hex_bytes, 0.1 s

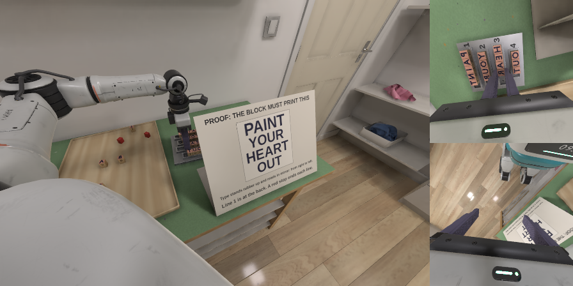R 273 87 62, 0 100 0, -83 0 56, 128. L -119 425 453, 1 100 1, 30 1 -96, 19. Base. Head 34 43. Camera 464, 0 68 74, 100 0 0

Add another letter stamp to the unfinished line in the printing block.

8008008008008008000008017FF804800800800C28800800800800800
